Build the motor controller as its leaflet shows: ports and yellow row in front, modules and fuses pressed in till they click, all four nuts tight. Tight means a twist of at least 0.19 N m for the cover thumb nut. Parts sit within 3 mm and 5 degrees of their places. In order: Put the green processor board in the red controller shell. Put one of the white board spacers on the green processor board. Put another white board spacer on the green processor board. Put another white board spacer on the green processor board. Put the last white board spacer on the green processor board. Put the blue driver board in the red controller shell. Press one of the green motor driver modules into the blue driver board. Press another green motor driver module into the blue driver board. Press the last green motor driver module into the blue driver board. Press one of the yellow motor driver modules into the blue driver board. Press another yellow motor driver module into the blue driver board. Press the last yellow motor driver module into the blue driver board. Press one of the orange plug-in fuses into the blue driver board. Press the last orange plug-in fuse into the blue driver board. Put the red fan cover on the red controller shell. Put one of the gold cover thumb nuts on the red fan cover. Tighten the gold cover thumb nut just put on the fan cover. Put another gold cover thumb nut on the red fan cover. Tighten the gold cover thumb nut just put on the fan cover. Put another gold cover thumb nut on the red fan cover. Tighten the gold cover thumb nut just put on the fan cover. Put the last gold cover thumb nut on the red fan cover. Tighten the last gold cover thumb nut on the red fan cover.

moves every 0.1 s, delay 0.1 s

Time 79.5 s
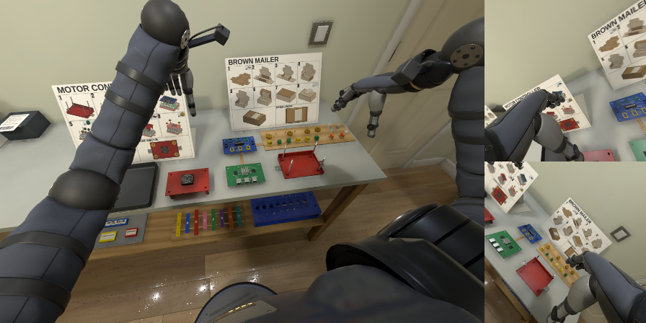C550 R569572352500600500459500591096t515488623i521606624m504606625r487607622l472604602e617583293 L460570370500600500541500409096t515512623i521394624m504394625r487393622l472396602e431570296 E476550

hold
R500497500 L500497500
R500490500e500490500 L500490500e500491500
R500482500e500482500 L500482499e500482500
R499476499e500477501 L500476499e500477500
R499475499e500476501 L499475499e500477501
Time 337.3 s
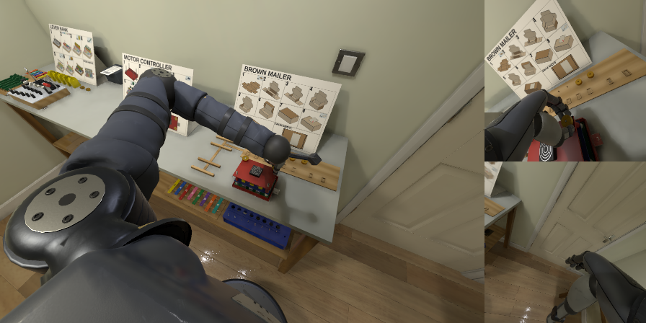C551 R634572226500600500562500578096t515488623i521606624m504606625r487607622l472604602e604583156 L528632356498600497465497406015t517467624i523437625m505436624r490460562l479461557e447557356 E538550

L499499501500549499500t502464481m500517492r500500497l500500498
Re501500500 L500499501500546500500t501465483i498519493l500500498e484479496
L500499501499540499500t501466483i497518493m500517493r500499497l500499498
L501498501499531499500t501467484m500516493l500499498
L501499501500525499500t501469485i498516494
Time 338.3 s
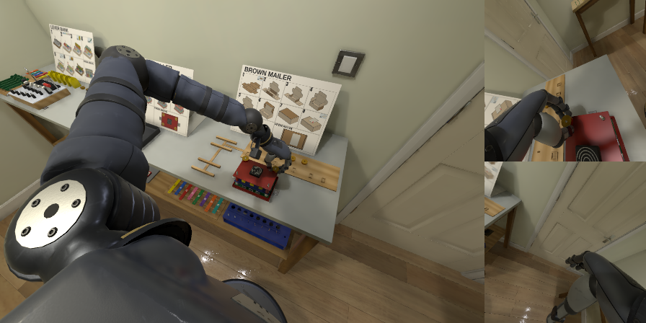C551 R634572226500600500562500578096t515488623i521606624m504606625r487607622l472604602e604583156 L528632356497600500401497510016t515468624i524438625m507436624r490458556l478458551e436546354 E538550

L501499501500532500500t501471487i498514495m499514494
L501499501500540500500t501470487i498515495m500514494r500499500
L501499501500548500500t501469486m500515493e529515505
L502499501500552500500i497515494
L502499500500554500500e546507504
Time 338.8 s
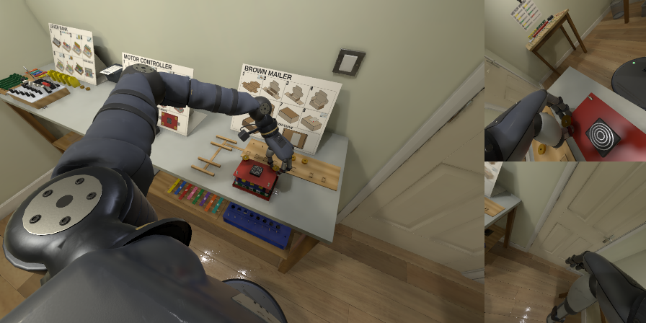C551 R634572226500600500562500578096t515488623i521606624m504606625r487607622l472604602e604582156 L528632356498600502429497570016t515468624i524438625m506436625r490457556l478458551e443555356 E538550

L501499500500554500500
L502499500500554501500e549500499
L502499499500555501500
L501498499500555501500
L501498498501554501500t501468485i498516494e536496494
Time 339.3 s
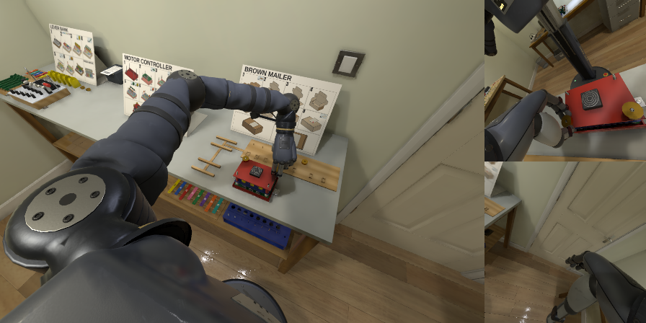C551 R634572226500600500562500578096t515488623i521606624m504606625r487607622l472604602e604583156 L528633356502600502518497598016t516468624i524437625m506436625r490457556l478458551e466558356 E538550

L501499498501554501500
L501498498501555501500e525490494
L501498498501550501500
L500498498501530501500
L500498498501511501500
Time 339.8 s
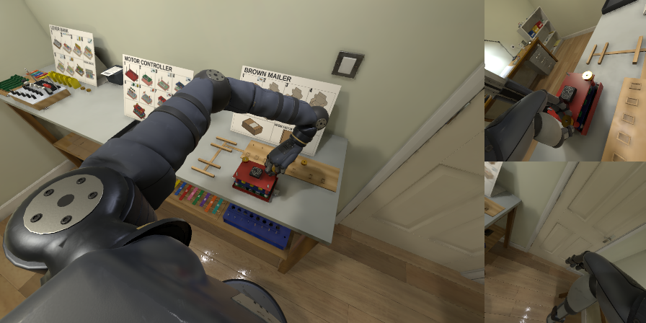C551 R634574226500600500562500578096t515488623i521606624m504606625r487607622l472604602e603584156 L528634356503600500591497541016t515468624i525438625m506436625r490457556l478458551e480556353 E538550

Lt500469486i496515495
hold
Lt500478492i498510497m499511496
L500498498500499500500t500493498i500503499m500503499
L500499499500498500500t500501500i501499500m500499500
L500499499501495500500t500502500i501498500m500498500
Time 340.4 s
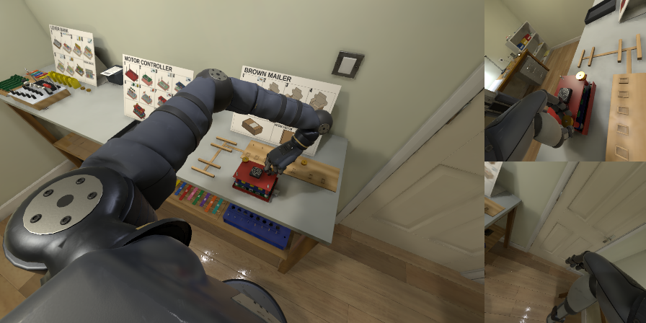C551 R634574226500600500562500578096t515488623i521606624m504606625r487607622l472604602e603584156 L528634356503600500595497533017t515468624i524437625m506436625r490457556l478458551e481556353 E538550

L500499499501489501500t500503500i500497500m500497500
L500499500500472500500t500505500i500496500m500496500
L499500501500456500500t500506500i499495500m500496500r500500503l500501501e487507504
L499501501500448500500t500504500i499496500m500499500r500502506l501502505
L499500501500446500500i499498500r500502504l500502504
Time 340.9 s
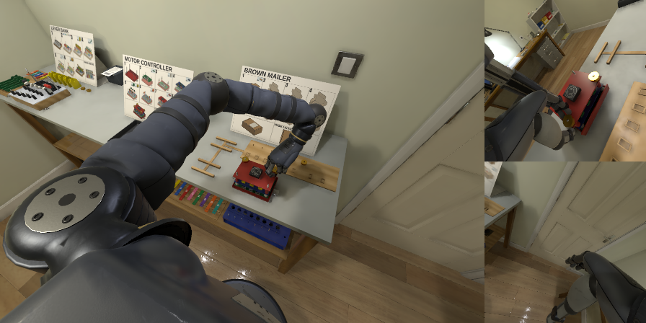C551 R634573226500600500562500578096t515488623i521606624m504606625r487607622l472604602e603584156 L528633356502600502575497566028t515474624i525432625m506431625r490457557l478459551e478558354 E538550

L499499501500446500500i499500500r500502506e464503505
L498500500500447500500r500501505l501501503
L499500500500447500500l501501503e456498503
L499501500500446500500
L499500501500446499500l500500502e452494499
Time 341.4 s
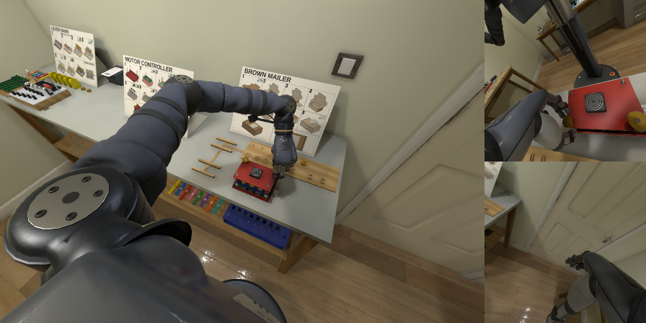C551 R634574226500600500562500578096t515488623i521606624m504606625r487607622l472604602e603585156 L528634356499600503487497599030t515476624i524430625m506431625r490460565l479461557e460560357 E538550

L498500500500447499500
L498499500500448499500
L499499499500450499500e469483495
L500500499500458499500
L501499499501468499500
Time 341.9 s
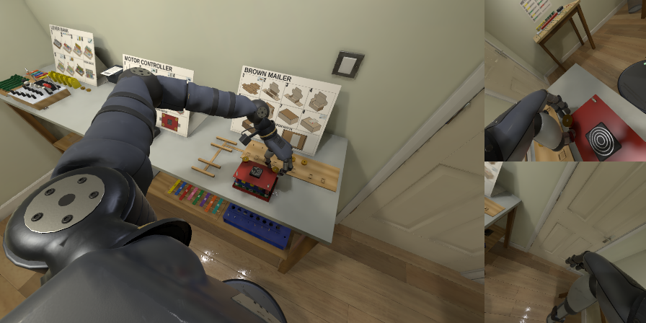C551 R634573226500600500562500578096t515488623i521606624m504606625r487607622l472604602e603584156 L528633357497600501411497545030t515476624i524430625m506431625r490460566l479461559e438555355 E538550

L500500499501473500500
L499500499500474500500
L499500499499473500500e496498499
L500500499499472500500
L500500499500472500500
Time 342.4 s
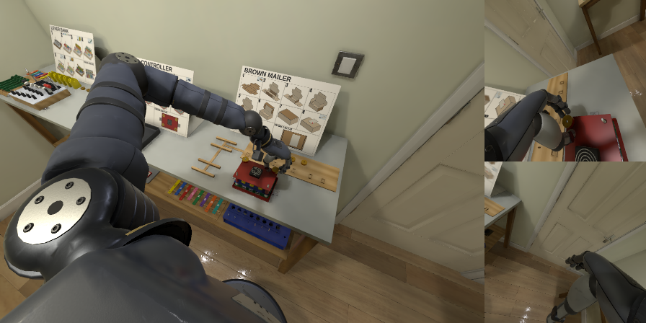C551 R634574226500600500562500578096t515488623i521606624m504606625r487607622l472604602e603584156 L528634356497600499400497494030t515476624i524430625m506431625r490460566l479461559e434549354 E538550

L500500500501471500500
L500500500501465500500
L501500500500458500500e511516503
L501499500500452500500
L501500500501449500500e535512507
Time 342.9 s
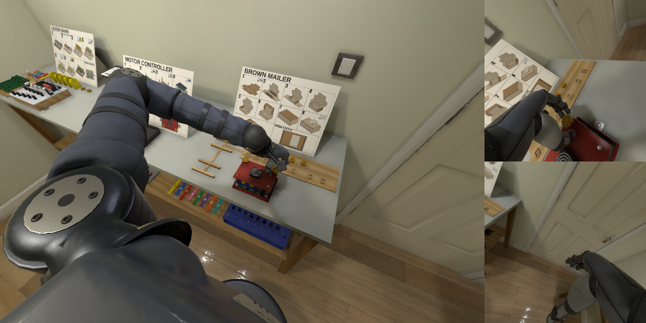C551 R634574226500600500562500578096t515488623i521606624m504606625r487607622l472604602e603584156 L528634356497600497422496437030t515476624i523430625m506431625r490460566l479461559e435556354 E538550

L501500500501447500500
L501500500500446501500
L500501499500446501500e549514501
L500501499500447501500
L500500499500462501500
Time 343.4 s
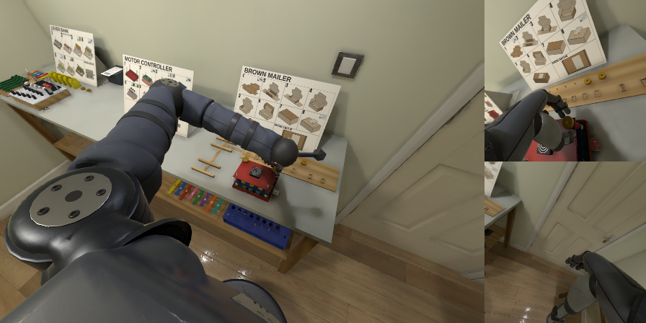C551 R634574226500600500562500578096t515488623i521606624m504606625r487607622l472604602e603584156 L528633356501600497507497400030t515476624i523430625m506431625r490459566l479461559e455563356 E538550

L500501498499483502500
hold
hold
L499500500500500500500
hold
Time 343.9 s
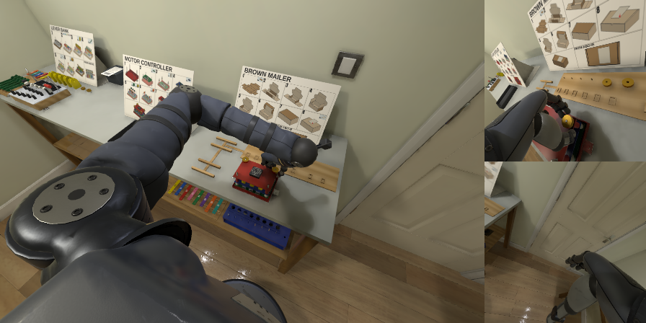C551 R634574226500600500562500578096t515488623i521606624m504606625r487607622l472604602e603584156 L528634356501600497540497408030t515476624i523430625m506431625r490460566l479461559e463567356 E538550

Lt500495500i500505500m500504500
Lt500491500
L499500500500501500500i500505500m500504500
L500500500500502500500t500497500i500505500m500505500
L500500500500503500500i500502500m500501500
L500500500500504500500t501483494i499509497m500508496r500500498l500499499
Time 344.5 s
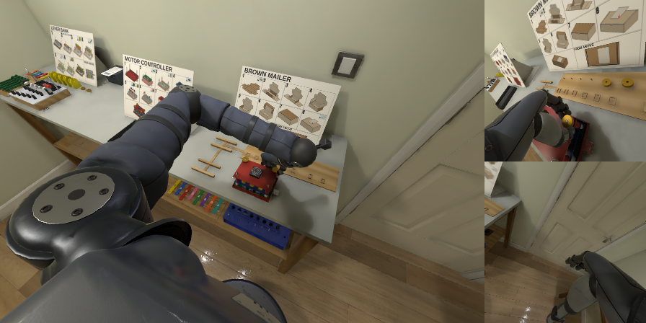C551 R634574226500600500562500578096t515488623i521606624m504606625r487607622l472604602e603584156 L528633356501600497539497408020t515470624i524435626m506435625r490460566l479461559e463566356 E538550

L500500500500511500500t503468486i498515494m499514493r500500497l501499498
L500500500500529500500t505461480i497519492m499518491l501499497e478489503
L500499501500545500500t504463481r500500497
L499499501500552500500i497519493m500519492r500500497l500500498e458484500
L499499501500554499500l500500498
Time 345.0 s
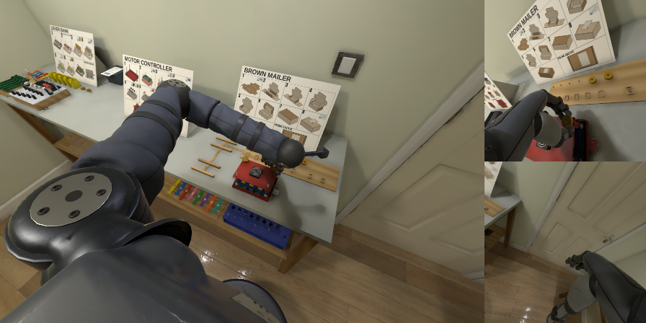C551 R634574226500600500562500578096t515488623i521606624m504606625r487607622l472604602e603584156 L528634356499600497500497400015t516467623i524437625m506436624r490459563l479460556e454563357 E538550

L500499501500554499500t504464482m499518492r500500497l500500498e455483495
L500499501500553499500t503465483i496517493l500499498
L500499501500548499500t503468485i496515494m498516492r500499497l500499498
Re500500499 L500499501499544500500t503471487i497514495m501514494l500499498e486481497
L501499501499538500500t502472489m501512495r500499498l500499498
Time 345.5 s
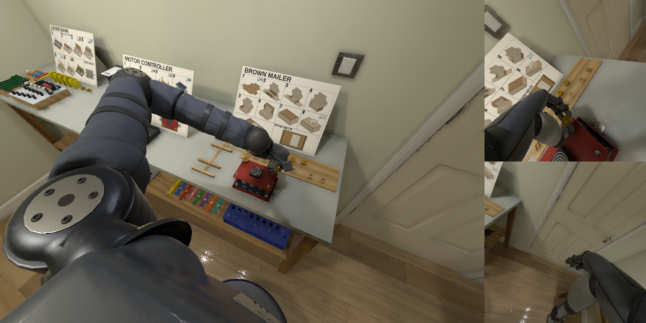C551 R634574226500600500562500578096t515488623i521606624m504606625r487607622l472604602e603584156 L528634356497600499419497442015t516467624i523437625m504437624r490459559l479459553e434555354 E538550

L501499501500531499500t502473489
L501499501500527499500i498514495r499499499e505482501
L501499501500525500500t501473489r499499499
L501499501500525500500i498513495e503503501
L501499501500527500500r500499499
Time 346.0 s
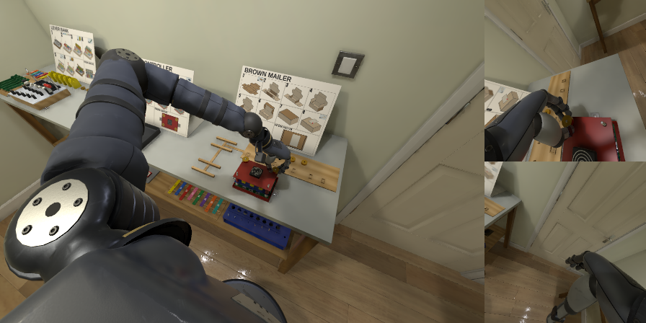C551 R634574226500600500562500578096t515488623i521606624m504606625r487607622l472604602e603584156 L528634356497600500400497496016t516468624i524437625m505437625r490458557l478458551e436546354 E538550

L501499501500529500500t501472488
L501499501500530500500
L501499501500536500500t502471487i497514495
L501499501500545500500t502470487i497515495m501513494
L501499500499551500500e535514505
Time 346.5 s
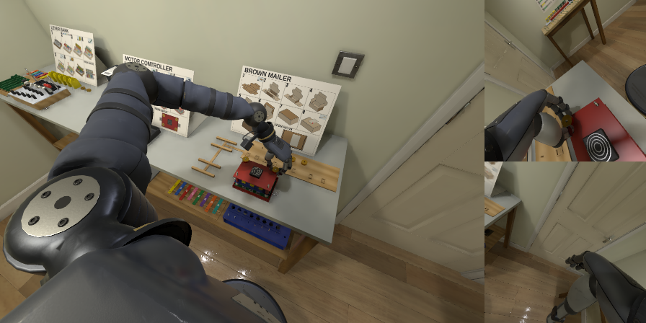C551 R634573226500600500562500578096t515488623i521606624m504606625r487607622l472604602e603584156 L528634356497600502413496548015t516468624i525437625m505437625r490457556l478458551e439554355 E538550

L501499500499553500500i496516494
L501499499500554500500e547505503
L501499499500554500500
L501499499500554501500t501471487i497515494e549500498
L501499499500554501500
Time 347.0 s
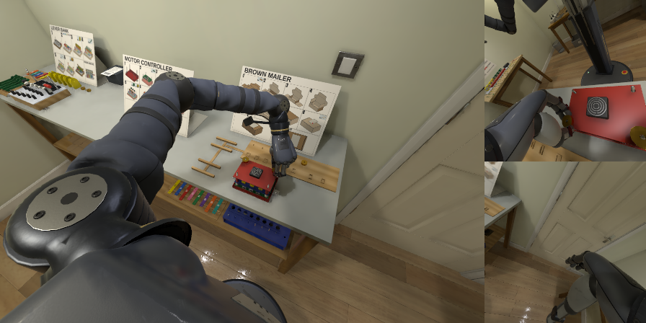C551 R634574226500600500562500578096t515488623i521606624m504606625r487607622l472604602e603584156 L528634356501600503489497599016t516468624i524437625m507436625r490457556l478458551e459559357 E538550

L501499499501555501500
L500499499501555501500e535496494
L500499499501554501500t502469486i497516494
L500499499501554501500e522489495
L500499499501541501500i497517494m499515493
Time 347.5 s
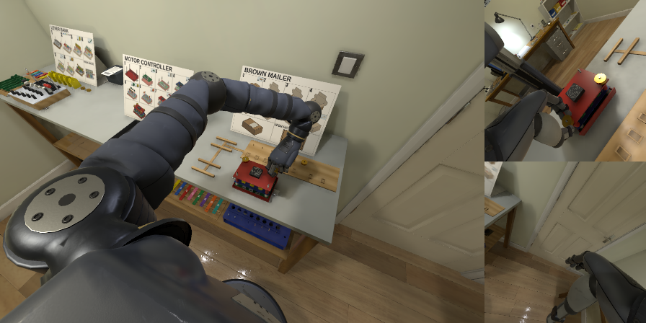C551 R634573226500600500562500578096t515488623i521606624m504606625r487607622l472604602e603584156 L528633356503600501577497564016t516468624i524437625m507436625r490457556l478458551e478557354 E538550

L500499499501520501500
hold
hold
Lt501471487i497516494m500514494
L500499499500499501500t500485495i499508497m500507497
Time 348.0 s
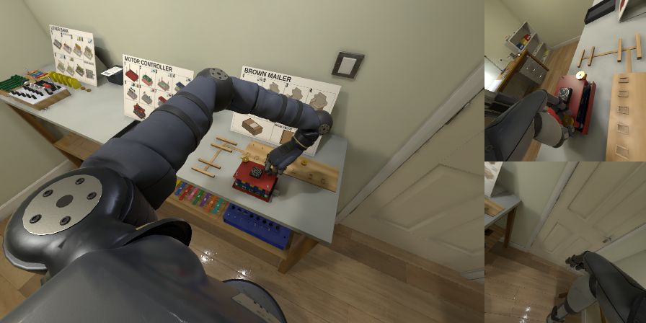C551 R634574226500600500562500578096t515488623i521606624m504606625r487607622l472604602e603584156 L529634356503600501595497532016t516467624i524437625m506437624r490457556l478458551e481555353 E538550

L499499500500498500500t500501500i500499500m500500501
L499499500500496500500t500502500i500498500m500498500
L499499500500490500500t500503500i499497500m500497500
L500499500500474500500t500503500i500496500m500496499
L500500500500457500500t500505500i500496500m500495500r500501502l500501501e485505503
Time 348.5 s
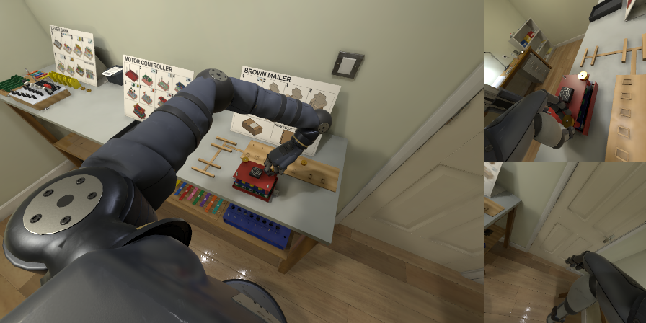C551 R634574226500600500562500578096t515488623i521606624m504606625r487607622l472604602e603584156 L528634356502600501592497539021t516471624i524434625m506434625r490457556l478458551e481556354 E538550

L499500501500448500500i500496500m500498500r500501504l501503503
L499500501500446500500i500499500l501502505
L499500501500446500500r500501506l500501503e465505506
L499500500500447500500r500500504l500500502
L499499500500447500500r500500503l500500502e457498504
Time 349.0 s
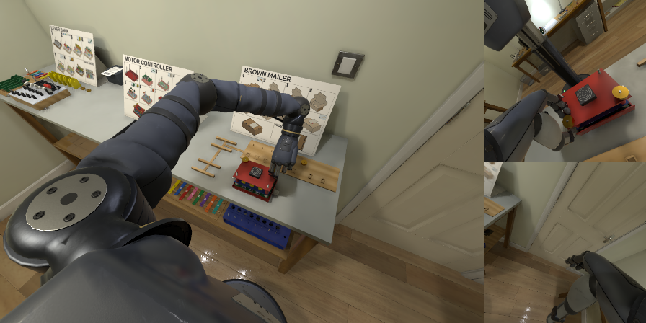C551 R634574226500600500562500578096t515488623i521606624m504606625r487607622l472604602e603584156 L528633356500600503527497596029t515475624i524430625m506431625r490459561l479461555e469559356 E538550

L499500500500446499500r500500502
L499500501500446499500r500500502e452494499
L499500500500446499500l501500502
L499499500500448499500r500501501
L499500499500451499500r500501501e468485495
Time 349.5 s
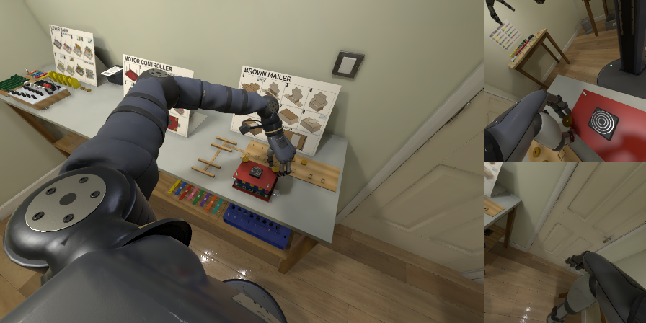C551 R634573226500600500562500578096t515488623i521606624m504606625r487607622l472604602e603584156 L528633357497600502435497576029t515475624i524431625m506431625r490459565l478461557e446557356 E538550

L500499499501459499500l500500501
Re500500501 L501499499501468499500l500500501e490479498
L500500499500473500500
L500500499500475500500
L500500499500475500500e497494499
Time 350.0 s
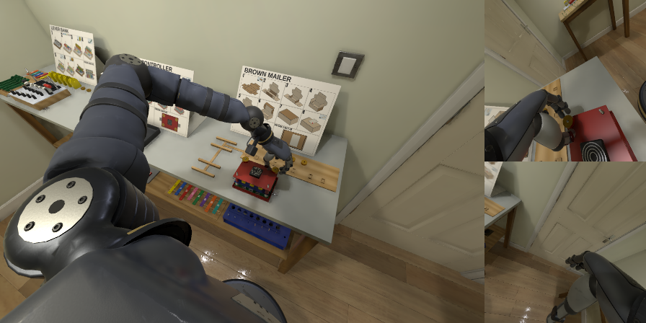C551 R634574226500600500562500578096t515488623i521606624m504606625r487607622l472604602e603584156 L528633356497600501401497515029t515475624i524431625m506431625r490460566l479461559e436548355 E538550

L500499499500474500500
L499500499500473500500
L500500500500473499500
L500500501500469500500
L500500501500461500500
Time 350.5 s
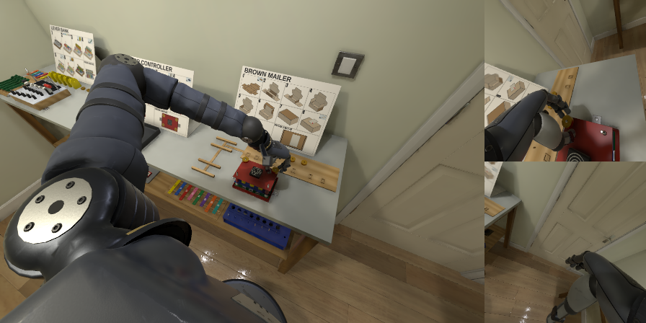C551 R634574226500600500562500578096t515488623i521606624m504606625r487607622l472604602e603584156 L528633356497600499405497469029t515475624i524431625m506431625r490460566l479461559e434550354 E538550

L501500500500455500500e517516504
L501500500501450500500
L501500500501447500500e540512507
L501500499500446500500
L501500500500446501500
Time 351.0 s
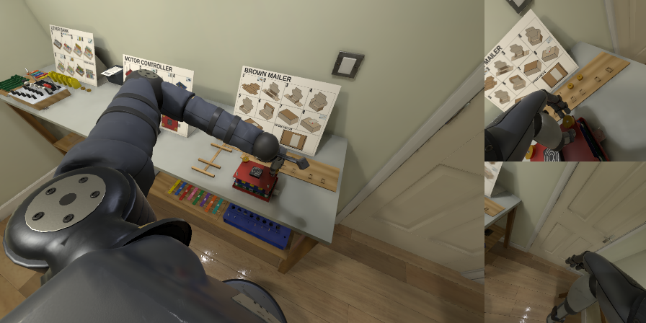C551 R634574226500600500562500578096t515488623i521606624m504606625r487607622l472604602e603584156 L528633356499600497459497409029t515475624i524431625m506431625r490460566l479461559e444558356 E538550

L500501499500446501500e546514500
L500501499500453501500
L500501499500472502500
hold
hold
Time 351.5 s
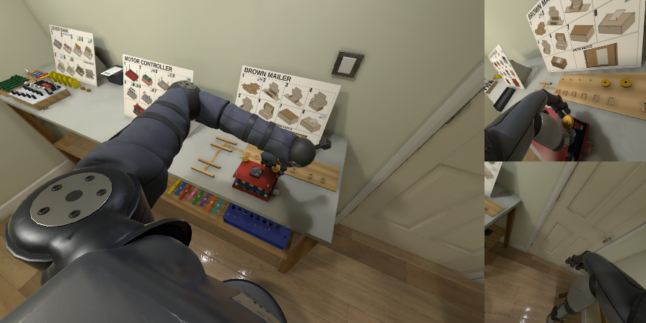C551 R634574226500600500562500578096t515488623i521606624m504606625r487607622l472604602e603584156 L528633356501600498539497408029t515475624i524431625m506431625r490460566l479461559e463564356 E538550

hold
hold
Lt500495500i500505500m501504500
L500500500499501500500t500491500i500509500
L500499500500502500500t499494500i500504500
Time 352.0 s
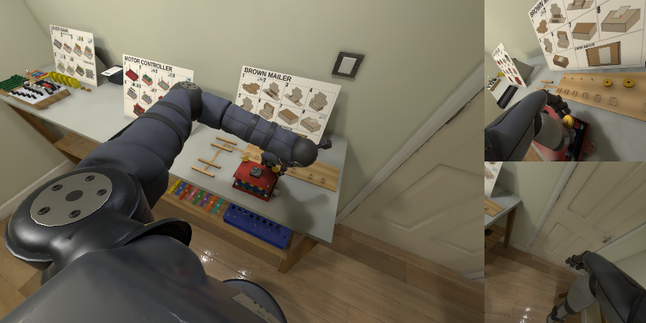C551 R634573226500600500562500578096t515488623i521606624m504606625r487607622l472604602e603584156 L528633356501600498540498409028t516475624i524431625m506432625r490460566l479461559e464564356 E538550

L499499500500503499500i500505500m500504500
L499500500500504500500t500495498i499504499m500503499
L500500500500508500500t502479492i498512496m499510496r500500498l500500498
L500500500500525500500t504465484i497518493m499516493r500500497
L500499500500543500500t504462482i497520492m499517492l501500497e468486502
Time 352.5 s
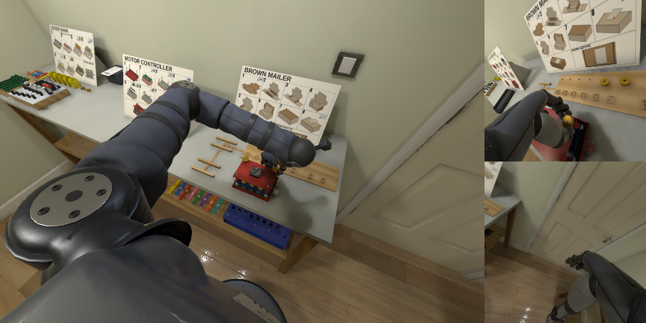C551 R634573226500600500562500578096t515488623i521606624m504606625r487607622l472604602e603584156 L528633356501600497533497406018t516469624i524437625m506436625r490460566l479461559e462564356 E538550

L499499500500552499500t504463482m499518492r500500497l501499497
L499499501500554499500t504463481i496519492r500500497e453483498
L500499501500554500500t505464482l501499498
L500499501500553500500t504466484i495518493m501515494r500500497l500500498
L500499501500549499500t504468485i496518493m501513494l500500498e470484494
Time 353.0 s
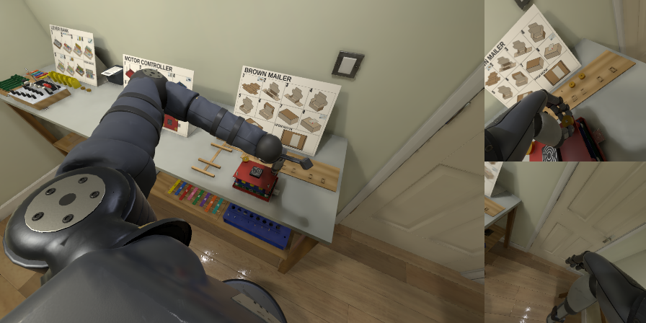C551 R634573226500600500562500578096t515488623i521606624m504606625r487607622l472604602e603584156 L528633356498600498447497415014t516467623i525438625m504438624r490460561l479460555e442556356 E538550

Re499500499 L500499501499546499500t503470487i497517494r500499497l500500498e485477496
L500499501499539499500t502472488i498516494m501512495l500499498
L500499500500531499500t502474489m501511495r500499498
L501499500500526500500t502475490i497514495m501510496
L501499501500524500500t501479492i497512496m500509496r499499499l500499499
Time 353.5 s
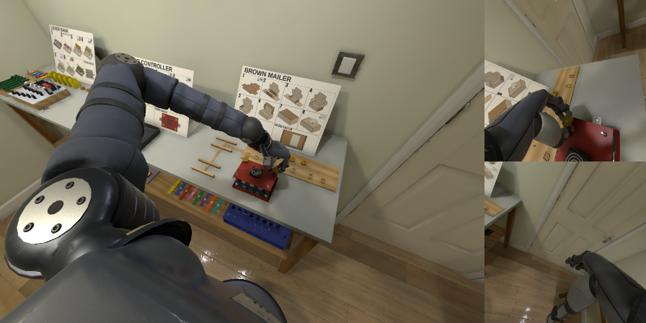C551 R634574226500600500562500578096t515488623i521606624m504606625r487607622l472604602e603584156 L528634356497600499403497476015t516468624i525438625m506437625r490459557l479459552e434548354 E538550

L501499501500524500500t501484495i497509497m500506497r499499499e504500501
L501499501500525500500t501484495e496518500
L500499501500527500500t501481493i497511496m500507497r500499499
L500499501500528500500t502475490i497513495m500509496
L500499501500532500500t502469486i497518493m500513494
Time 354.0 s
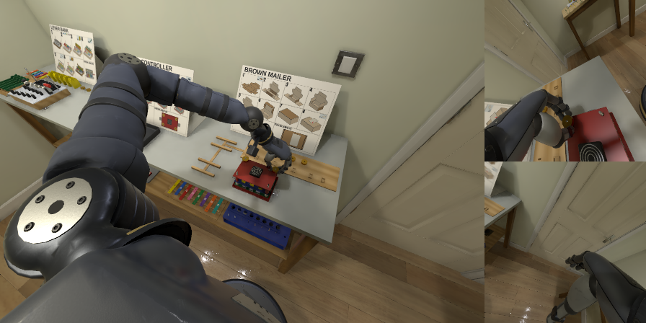C551 R634573226500600500562500578096t515488623i521606624m504606625r487607622l472604602e604583156 L528633356497600501402497521016t516468624i524437625m505437624r490458556l478458551e436549354 E538550

L501499501500540500500t503465483i496520492m500515493
L501499500500548500500t503465483i496521492m500516493e530513505
L501499500500552500500
L501499500499554500500t503466484m500515493r500499500e546507504
L501499499500554501500t502468485i496519492m500514493
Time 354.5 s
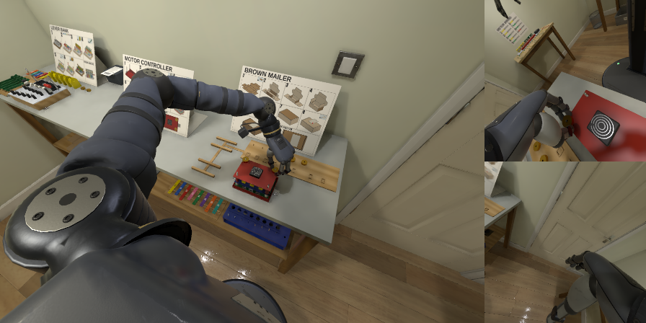C551 R634574226500600500562500578096t515488623i521606624m504606625r487607622l472604602e603584156 L528634356499600503443497582015t516467623i525437625m505438624r490457556l478458551e447558356 E538550

L501499499500554501500t502471487i496518493m500513494
L501499499500555501500t501473489i496516494m501511495e546501496
L500499499501555501500t501474489
L500499499501554501500t501475490i497515494m501510495e537494494
L500499499501554501500t501476491m500510496
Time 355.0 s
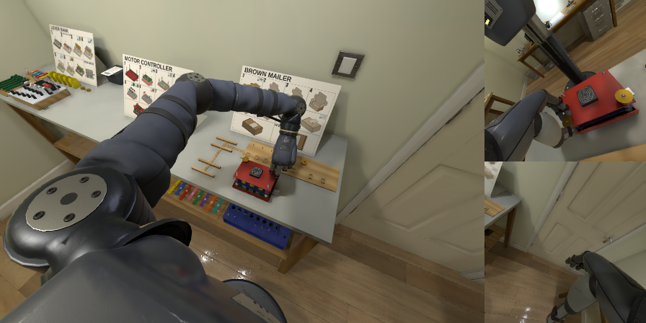C551 R634574226500600500562500578096t515488623i521606624m504606625r487607622l472604602e603584156 L528634356502600502538497593015t516468624i524437625m506437624r490457556l478458551e470559355 E538550

L500499499501554501500i497515495e526492495
L500499499501549501500
L500499500500531501500t501475490
L500499500
L500499500501502501500t501475490i497517494m500511495
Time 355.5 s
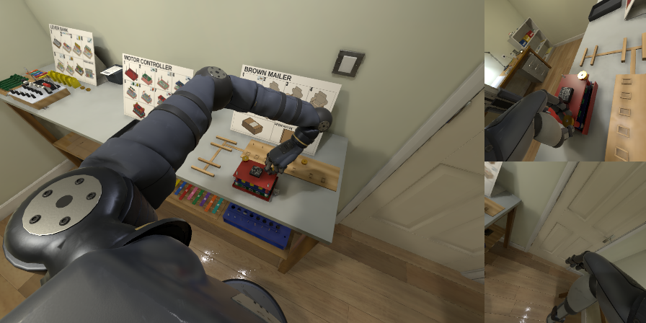C551 R634573226500600500562500578096t515488623i521606624m504606625r487607622l472604602e604583156 L528632356503600500594497534016t516468624i524437626m506437625r490457556l478458551e481555354 E538550

hold
Lt500483494i497512496m500508497r500500499
hold
Lt500491497i498506498m500504498
L500499499500499500500t500499500i501500500m500501500r500500501
L500499499500497500500t500501500i501499500m500499500
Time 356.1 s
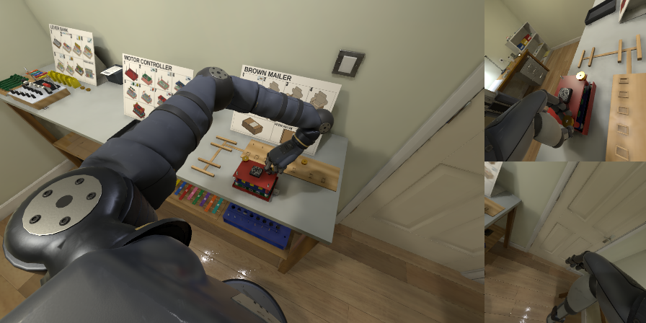C551 R634573226500600500562500578096t515488623i521606624m504606625r487607622l472604602e604583156 L528632356502600501595498532016t515468624i524437626m506436625r490457556l478458551e481555353 E538550

L500499499500494500500t500502500i500498500m500497500
L499499499500483500500t500503500i500497500m500496500
L499500500500465500500t500505500i499494500m500494500r500501502l500501501
L499500501500451499500t500505500i499495499m500497500r500502504l501503503e482508505
L499500501500447500500i499497499r500501504l500502505
